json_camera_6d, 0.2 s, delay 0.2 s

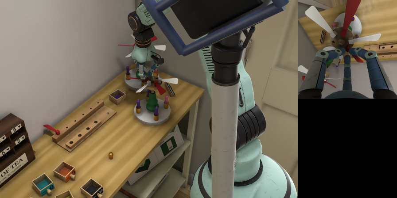R -13 -100 1376, 5 70 72, -97 20 -13, 13, tips 0 -14 145, 11 7 144, -13 8 146. Base. Camera 1815, 1 -76 -65
{"arm": {"position": [-0.013, -0.100, 1.376], "rotation": [0.230, 0.691, -0.685, -0.972, 0.197, -0.128], "gripper": 0.013, "thumb": [0.000, -0.014, 0.145], "index": [0.011, 0.007, 0.144], "middle": [-0.013, 0.008, 0.146]}, "base": [0.000, 0.000, 0.000]}

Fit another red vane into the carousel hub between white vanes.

{"arm": {"position": [0.025, -0.089, 1.350], "rotation": [0.206, 0.636, -0.744, -0.979, 0.128, -0.161], "gripper": 0.021, "thumb": [0.000, -0.019, 0.147], "index": [0.016, 0.009, 0.146], "middle": [-0.016, 0.010, 0.146]}, "base": [0.000, 0.000, 0.000]}
